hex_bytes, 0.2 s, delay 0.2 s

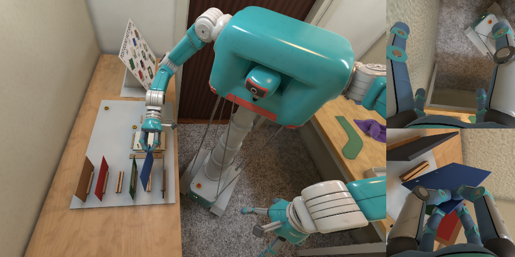R -88 638 354, -2 46 -89, -80 -54 -26, 1, tips 0 -7 119, 8 0 119, 0 7 119, -7 0 119. L 268 495 75, 0 100 0, -87 0 49, 126, tips 0 73 123, 73 0 123, 0 -73 123, -73 0 123. Base. Camera 793, 11 79 60, 99 -13 0

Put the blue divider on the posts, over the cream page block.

7BD8007426CA862961FFF800800800800800800800800800800800800800800800800800800000800800800800800800800800800800800800800800800
